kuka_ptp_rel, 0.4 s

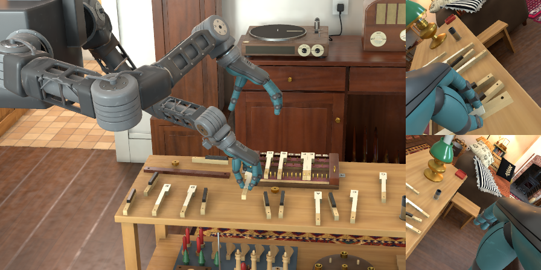R joints 82 31 -75 101 -129 87 -113, 587 -61 406, 0 0 -100, 100 0 0, 96, tips 15 -12 123, 21 106 124, 4 106 125, -13 107 122. L joints 17 25 -41 96 4 -64 44, 538 138 79, 1 0 -100, -100 0 -1, 8, tips 14 -36 125, 24 -59 126, 6 -60 125, -10 -41 59. Torso joints 454. Base. Camera 768 -1673 1019, -18 90 -39, 98 18 -4

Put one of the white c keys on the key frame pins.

L: PTP_REL {A1 0.93, A2 7.22, A3 4.87, A4 -1.86, A5 9.12, A6 5.09, A7 -6.16}
L: GRIP(0.0)
L: SET_ring({ring_x 0.0, ring_y -0.8, ring_z -1.5})
